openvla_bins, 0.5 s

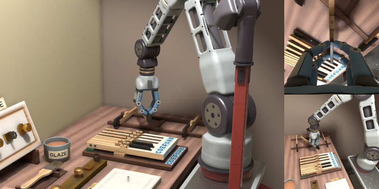R 18 64 1877, -1 96 29, 97 -7 25, 3, tips 19 -9 146, 18 11 146, -18 10 146, -18 -10 146. Camera 708, 1 -96 -28

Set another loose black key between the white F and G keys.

124 141 84 129 59 109 0 128 128 128 128 128 128 128 128 128 128 128 128
